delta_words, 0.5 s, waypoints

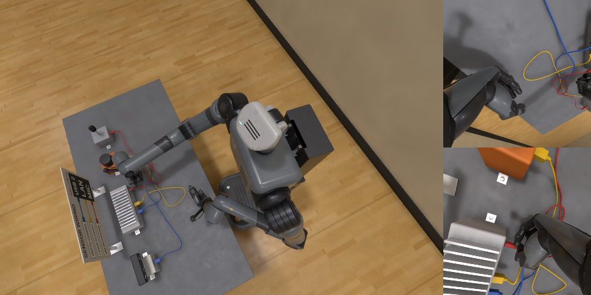R -508 1244 256, 11 63 -77, -4 78 62, 0, tips 13 43 106, 24 47 106, 6 44 68, -13 41 61. L -194 1184 231, -58 11 80, -2 -99 13, 22, tips 17 -28 123, 25 -66 125, 6 -66 125, -13 -41 66. Base. Camera 1287, -3 93 36, 100 4 0

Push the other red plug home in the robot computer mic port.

R right 8 down 2 away 3 tipaway 0 open 13t506482502i501517503m500500506r500499506 L left 1 down 1 near 1 tipaway 0 open 1t500500500i500500500m500500500r500500500 B500500500
